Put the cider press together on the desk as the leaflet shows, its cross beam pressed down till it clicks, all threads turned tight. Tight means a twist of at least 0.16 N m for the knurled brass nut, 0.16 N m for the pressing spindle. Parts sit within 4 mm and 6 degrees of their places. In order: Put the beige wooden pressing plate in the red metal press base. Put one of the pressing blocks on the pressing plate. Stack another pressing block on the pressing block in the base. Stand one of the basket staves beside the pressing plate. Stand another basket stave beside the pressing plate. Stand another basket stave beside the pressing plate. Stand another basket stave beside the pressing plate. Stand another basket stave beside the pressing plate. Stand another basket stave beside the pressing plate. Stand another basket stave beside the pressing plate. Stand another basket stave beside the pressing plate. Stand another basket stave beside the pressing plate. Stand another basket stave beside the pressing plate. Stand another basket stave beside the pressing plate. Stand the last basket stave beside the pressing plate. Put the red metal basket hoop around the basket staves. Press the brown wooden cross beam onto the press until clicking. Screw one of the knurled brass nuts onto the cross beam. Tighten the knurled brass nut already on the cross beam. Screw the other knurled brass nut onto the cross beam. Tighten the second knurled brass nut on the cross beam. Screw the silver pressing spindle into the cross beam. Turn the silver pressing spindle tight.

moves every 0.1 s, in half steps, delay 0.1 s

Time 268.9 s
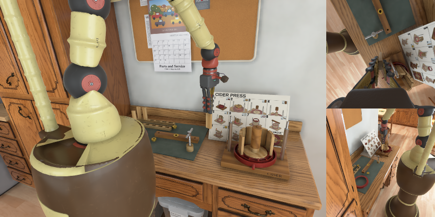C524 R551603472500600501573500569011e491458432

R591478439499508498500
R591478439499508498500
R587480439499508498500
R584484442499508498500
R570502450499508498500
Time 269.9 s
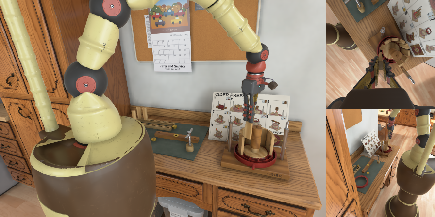C524 R589609447499600500580500559011e513471422

R496584500
R496566500
R496544500
R496526500
R496510500
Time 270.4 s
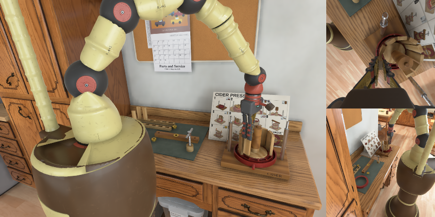C524 R589630447500600500580500559011e520483424

R496504500
hold
R497496499
hold
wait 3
R494496502
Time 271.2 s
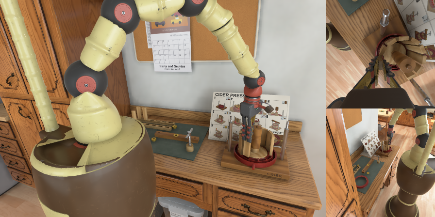C524 R588632447500600500580500559011e521484425

hold
hold
hold
R496496498
R498500497
R498502497500502500500
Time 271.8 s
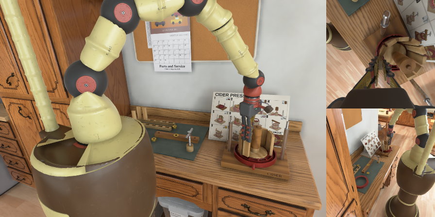C524 R588632448500600500580500559011e521484425

R499506498
R497506499
R497508499
R497508499
R497508499
